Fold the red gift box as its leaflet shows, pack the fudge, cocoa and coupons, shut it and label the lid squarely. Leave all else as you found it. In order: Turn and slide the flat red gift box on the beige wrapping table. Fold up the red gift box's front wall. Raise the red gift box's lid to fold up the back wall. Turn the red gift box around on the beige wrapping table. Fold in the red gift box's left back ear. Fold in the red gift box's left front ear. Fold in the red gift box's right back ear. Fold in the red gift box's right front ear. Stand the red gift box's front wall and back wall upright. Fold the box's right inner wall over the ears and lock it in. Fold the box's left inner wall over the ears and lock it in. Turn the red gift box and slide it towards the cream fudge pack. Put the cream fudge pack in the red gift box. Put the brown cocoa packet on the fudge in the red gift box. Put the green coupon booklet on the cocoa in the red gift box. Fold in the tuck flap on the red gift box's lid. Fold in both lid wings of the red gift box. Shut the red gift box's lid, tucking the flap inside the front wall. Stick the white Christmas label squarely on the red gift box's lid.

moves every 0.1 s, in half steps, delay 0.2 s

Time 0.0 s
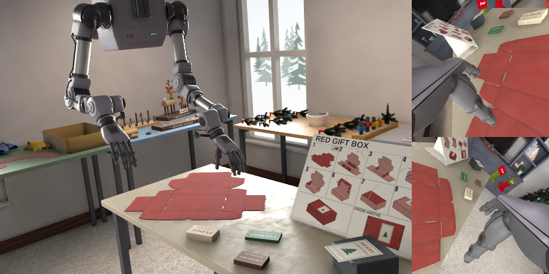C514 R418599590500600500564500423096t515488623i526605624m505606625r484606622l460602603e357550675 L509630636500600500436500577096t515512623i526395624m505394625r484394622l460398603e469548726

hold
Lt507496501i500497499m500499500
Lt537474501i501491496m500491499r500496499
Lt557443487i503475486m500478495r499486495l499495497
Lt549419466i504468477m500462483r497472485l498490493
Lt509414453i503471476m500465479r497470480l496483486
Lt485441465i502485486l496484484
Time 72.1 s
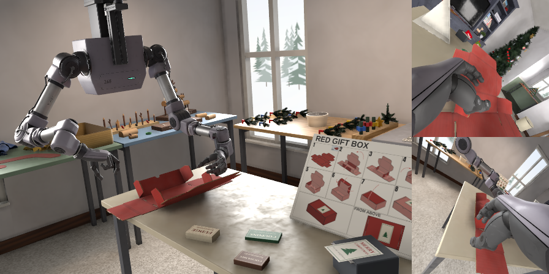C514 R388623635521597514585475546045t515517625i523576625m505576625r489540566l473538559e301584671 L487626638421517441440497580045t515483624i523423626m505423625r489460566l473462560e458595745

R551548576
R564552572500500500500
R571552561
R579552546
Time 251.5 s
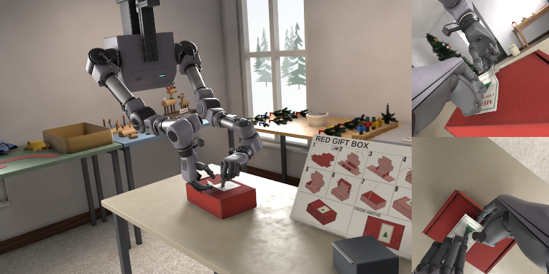C514 R490626595567561542453579461020t515529624i522565626m505563625r489540566l473538559e427576656 L505633602470586460552551569000t521456580i520452625m505457575r489460566l473463560e495577701

R421462450510500483500i500498499m500501501
R423454452513500480500i500501500
R452468470 Li500500499
R483488490m500501500
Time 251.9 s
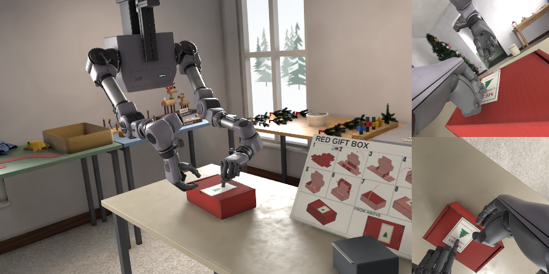C514 R475619585574549546463587467019t515529624i522563625m505563625r489540566l473538559e414579647 L505633601470586460552550569000t521456580i520454624m505457575r489460566l473463560e496577701

Ri500501500 L501508506
hold
hold
Li500499500
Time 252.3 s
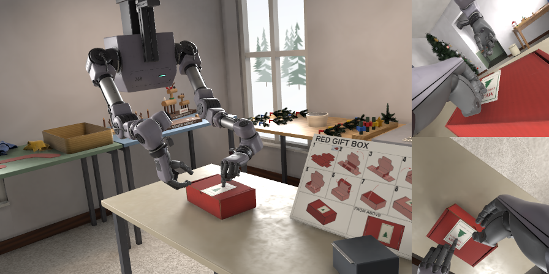C514 R473617584575547547465588468020t515529624i522564625m505564625r489540566l473538559e412578646 L505633601470586460552550569000t521456580i520454624m505457575r489460566l473463560e496576701

R507506519501498506500
R519514550498492518500 Li500498500
R532522572498490527500
R535526580496488531500 Li500497500
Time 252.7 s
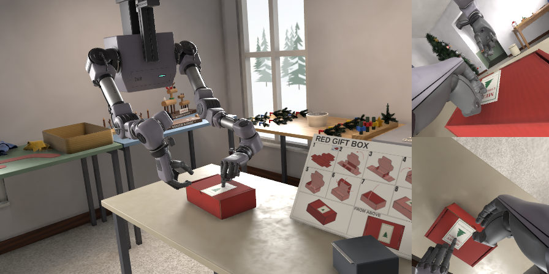C514 R475618588570552548460585466021t515529624i522564625m505564625r489540566l473538559e415579649 L505633601470586460552550569000t521456580i520455624m505457575r489460566l473463560e496576701

R528532573498488529500 Li500496501
R522536556499492522500
R515538536498496514500 Li500495501
R506534517499498506500 Li500495501
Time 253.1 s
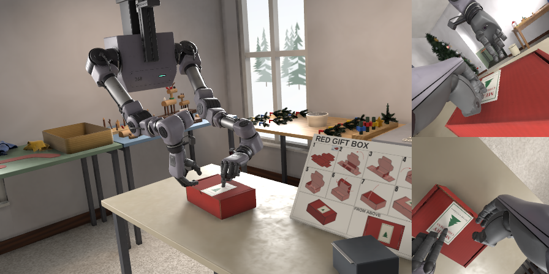C514 R480624602557564552448577462021t515529624i522564625m505564625r489540566l473538559e424579658 L505633602470586460552550569000t521456580i520453624m505457575r489460566l473463560e496576701

R499524504 L499508504i501494501
L503508506
R500506502500500500500 L505506507i501494501
Rm500505502 L505506507i501494501
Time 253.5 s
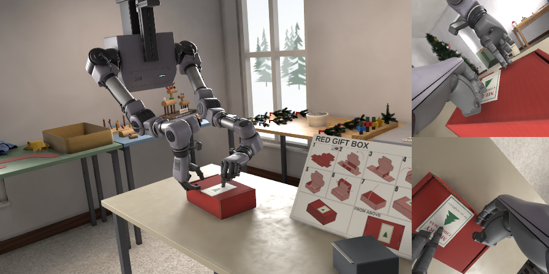C514 R481630605553567552445574461018t515529624i522563625m505560624r489540566l473538559e427579661 L506633602470586460552550569000t521456580i520452625m505457575r489460566l473463560e496577701

Ri500502501m500506503 L507506507
Ri500503501m500507503 L509506509
Rm500508503 Li500498500
Rm500509503
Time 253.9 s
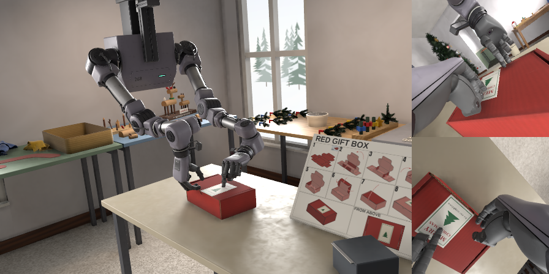C514 R481630605553567552445574461018t515529624i522563625m505560624r489540566l473538559e427579661 L507633603470586460552550569000t521456580i521447626m505457575r489460566l473463560e497577701

Ri500504501m500510503
Li500501499
Rm500511503 Li500501499
Rm500511503 L505506505i500502499
Rm500512503 L509506507
Ri500504500 L512506511i500503499
Rm500513503 L512508511i500504498
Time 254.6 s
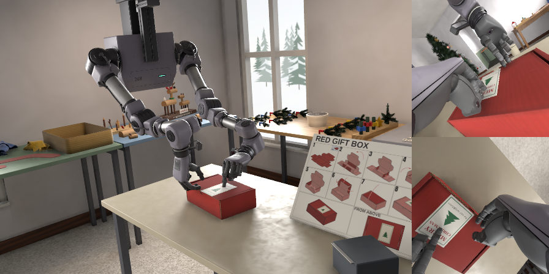C514 R481630605553567552445574461019t515529624i522564625m505561624r489540566l473538559e428579661 L507633603470586460552551569000t521456580i521447626m505457575r489460566l473463560e497577702

Rm500513504 L510508511
Rm500513504 L512508513i500504498
Rm500513504 L510510513i500504498
Ri500503501m500514504 Li500504498
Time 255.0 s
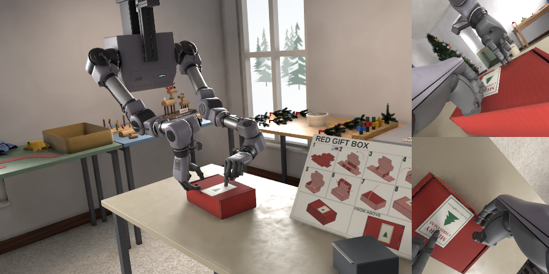C514 R481630605553567552445574461020t515529624i522565625m505562624r489540566l473538559e428579661 L509633604470586459552551569000t521456580i521448626m505457575r489460566l473463560e498577702

R498508502 L503510508i500505498
Rm500514504
hold
Rm500515504 L505502507i500506498
L505486505
L505482503i500504498
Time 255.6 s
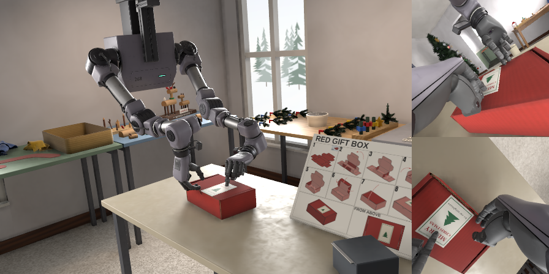C514 R481629605553567552445574461020t515529624i522565625m505563625r489540566l473538559e428579661 L510633604470586459552551569000t521456580i521449626m505457575r489460566l473463560e499577703

Rm500516504 L502488500
Ri500502501 L502502500
L500518502
L500522502
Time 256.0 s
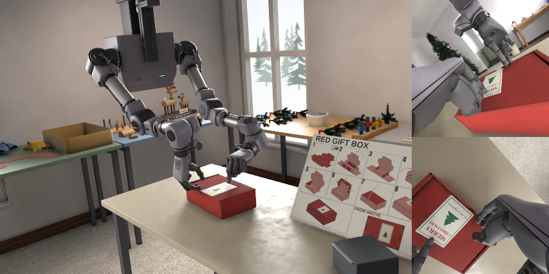C514 R481629605553567552445574461020t515529624i522565625m505563625r489540566l473538559e428579661 L511631605470587460552550569000t521456580i520456623m505457575r489460566l473463560e498578703

Rm500516504
Ri500501500m500516504 L498502502i500499500
L498488502
Rm500517504 L481482491
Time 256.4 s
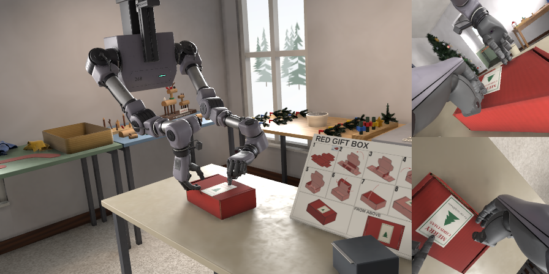C514 R481629605553567552445574461020t515529624i522565626m505563625r489540566l473538559e428578661 L511633605470586460552550569000t521457580i520456623m505457575r489460566l473463560e499577702

Ri500501500 L452488470
L443504465
L469522482
Ri500500499 L494526499
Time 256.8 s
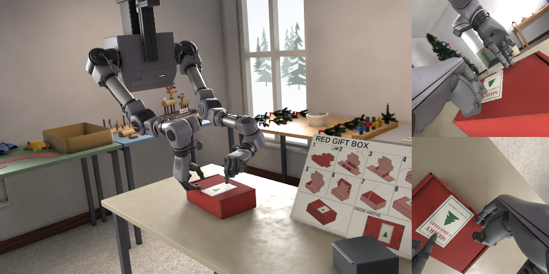C514 R481629605553567552445574461020t515529624i522565626m505563625r489540566l473538559e428578661 L505630601470587460552550569000t520457580i520456623m505457575r489460566l473463560e494576700

Rm500518504
L500502502
L501488504
Ri500499501 L492482497
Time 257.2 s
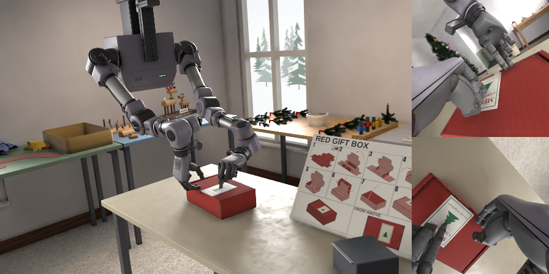C514 R481629605553567552445574461020t515529624i522565625m505564625r489540566l473538559e428578661 L503633599470586460552550569000t521457580i520456623m505457575r489460566l473463560e495575699

L476486485
L472502484
L485522492
Rm500518504 L496526501
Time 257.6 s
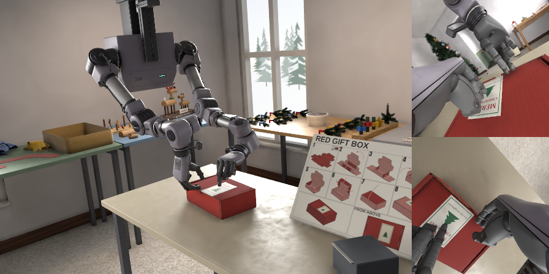C514 R481629605553567552445574461020t515529624i522564626m505564625r489540566l473538559e428578661 L500630597470587460552550569000t520457580i520456623m505457575r489460566l473463560e492575698

hold
L501502504
L501488504
Rm500518504 L492482497
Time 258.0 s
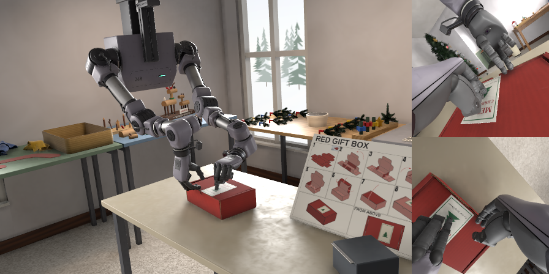C514 R481629605553567552445574461020t515529624i522564626m505564625r489540566l473538559e428578661 L499633597470586460552550569000t520457580i520456623m505457575r489460566l473463560e493574697

L474486487
L472502484
L485522492
L498526498
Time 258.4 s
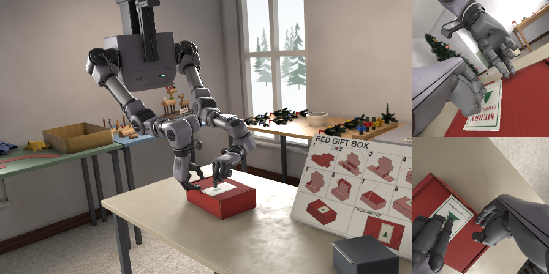C514 R481629605553567552445574461020t515529624i522564626m505564625r489540566l473538559e428578661 L495630595470587460552550569000t520457580i520456623m505457575r489460566l473463560e490574696

hold
Rm500518504 L501500504
L499488504
L490482499
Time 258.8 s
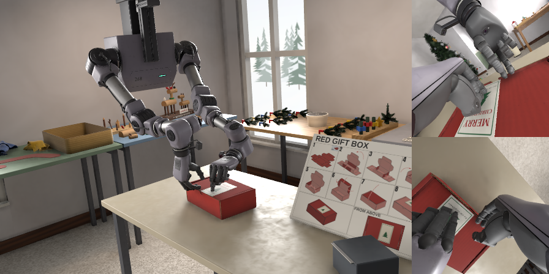C514 R481629605553567552445574461020t515529624i522564626m505564625r489540566l473538559e428578661 L495633594470586460552550569000t520457580i520456623m505457575r489460566l473463560e492572694

L476486487
L474504485
L485522492
L496526501
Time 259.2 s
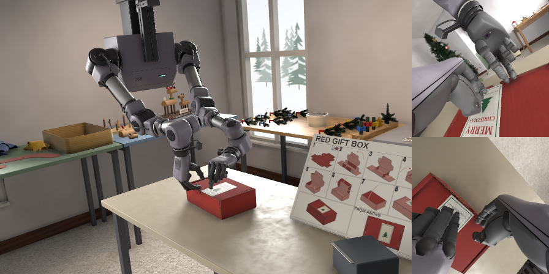C514 R481629605553567552445574460020t515529624i522564626m505564625r489540566l473538559e428578661 L492630592470587460552550569000t520457580i520456623m505457575r489460566l473463560e489572694

hold
R494500503 L501492504
R490484497502500498500 L503462508
R480472485501502492500 L506434515
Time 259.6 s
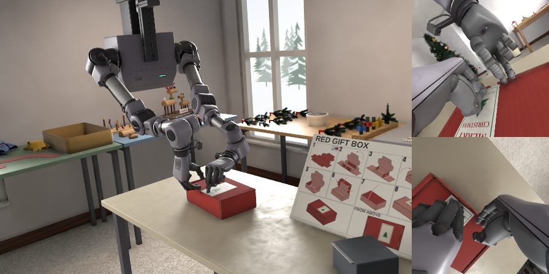C514 R481629605553567552445574460020t515529624i522564626m505564625r489540566l473538559e428578661 L491633591470586460552550569000t520457580i520456623m505457575r489460566l473463560e490570692

R467468466502506486500m500508501 L512424527
R457470453502508482500m500492498 L521426537
R452472446501508478500m500485497 L528426543
R452476446503510475500m500486497 L530428546
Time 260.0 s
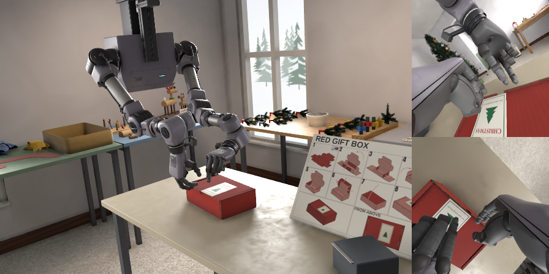C514 R477623600558563551449578463029t515529624i522564626m505581629r489540566l473538559e421581657 L493620596470587460552550569000t520457580i520456623m505457575r489460566l473463560e483580700

R450476442503510475500 L529426549
R462482455502506482500 L521444537i500499500
R481490478501504492500 L511474519
hold
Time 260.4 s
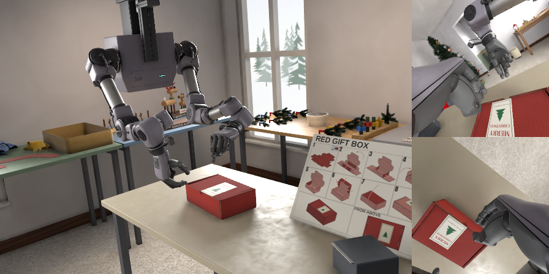C514 R467618588571552548460585467021t515529624i522564626m505565626r489540566l473538559e408582649 L499604605471587460552550569000t520457580i520456623m505457575r489460566l473463560e483584706

hold
L500500500
hold
hold
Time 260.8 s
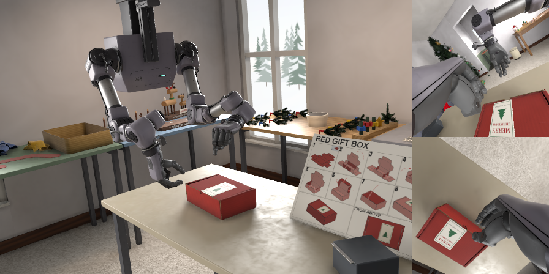C514 R466617587573550547462586467021t515529624i522564626m505565626r489540566l473538559e407582648 L500603607470587460552550569000t520457580i520456623m505457575r489460566l473463560e483584706

hold
hold
hold
hold
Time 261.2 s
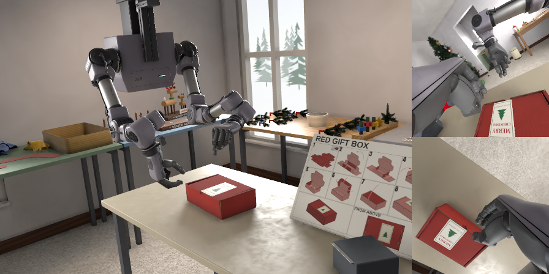C514 R466617587573550547462586467021t515529624i522564626m505565626r489540566l473538559e408582648 L500603607470587460552550569000t520457580i520456623m505457575r489460566l473463560e483584706

hold
hold
hold
hold
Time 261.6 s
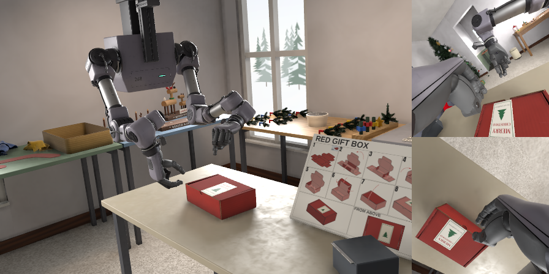C514 R466617587573550547462586467021t515529624i522564626m505565626r489540566l473538559e408582648 L500603607470587460552550569000t520457580i520456623m505457575r489460566l473463560e483584706

done
